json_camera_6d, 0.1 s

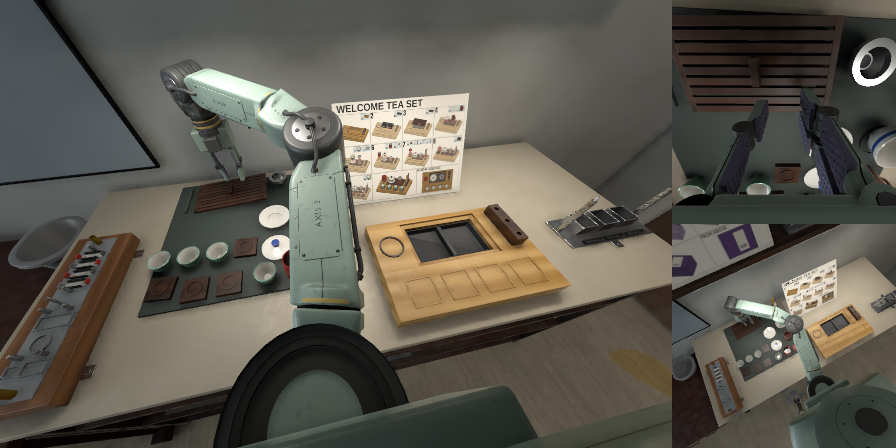R -310 -153 675, 6 64 77, 97 -21 10, 34. Base. Head -11 50. Camera 529, 0 -64 -77
{"arm": {"position": [-0.310, -0.153, 0.675], "rotation": [-0.228, -0.739, 0.634, 0.972, -0.214, 0.100], "gripper": 0.034}, "base": [0.000, 0.000, 0.000], "head": [-0.191, 0.874]}

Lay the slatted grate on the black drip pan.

{"arm": {"position": [-0.348, -0.154, 0.694], "rotation": [-0.228, -0.747, 0.625, 0.972, -0.213, 0.100], "gripper": 0.034}, "base": [0.000, 0.000, 0.000], "head": [-0.192, 0.874]}
